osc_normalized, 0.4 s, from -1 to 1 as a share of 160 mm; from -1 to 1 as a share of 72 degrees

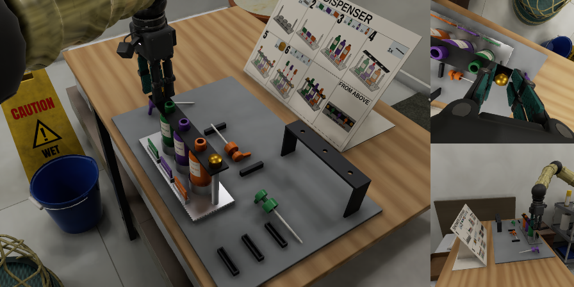R 683 21 160, 0 -1 -100, -33 94 -1, 33. Camera 592 -685 653, 22 69 -69, 95 -30 0

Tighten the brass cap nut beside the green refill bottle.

[0.001, -0.006, 0.001, 0.003, 0.003, 0.648, 0.42]
